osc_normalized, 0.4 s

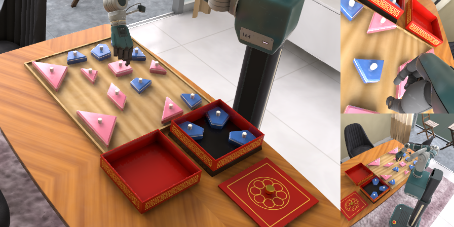R 352 -402 850, 1 -1 -100, 59 81 0, 13, tips 15 27 125, 15 67 126, 6 43 74, -10 41 66, -22 39 60. Base. Camera 1622 486 1909, -68 -35 -65, -53 84 9

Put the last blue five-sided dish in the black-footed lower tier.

[-0.223, -0.545, 0.006, -0.005, -0.002, -0.096, 0.73, 0.000, 0.000, 0.000, 0.000, 0.000, 0.000, 0.000, 0.000, 0.000, 0.000, 0.000, 0.000, 0.000, 0.000, 0.000, 0.000, 0.000, 0.000]
